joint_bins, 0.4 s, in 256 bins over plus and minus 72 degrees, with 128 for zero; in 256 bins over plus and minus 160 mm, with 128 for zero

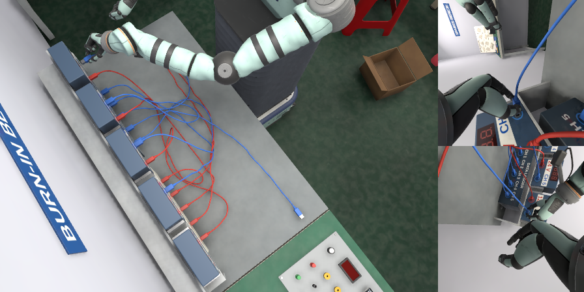R joints 17 38 -24 131 24 -98 18, 468 -271 151, 46 -64 -62, 81 58 0, 14, tips 12 21 104, 13 58 106, 6 36 63. L joints 71 4 -50 57 53 -44 -38, 620 -161 162, 75 -5 -66, 7 100 0, 4, tips 13 -28 104, 13 -51 105, 6 -37 53. Torso joints 278. Base. Camera 607 510 1094, -16 -20 -97, -81 58 1

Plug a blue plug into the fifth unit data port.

128 128 128 128 128 128 128 43 128 128 128 128 128 128 128 128 128 129 127 128 123 130 133 123 0 128 128 128 128 128 128 128 128 128 128 128 128 128
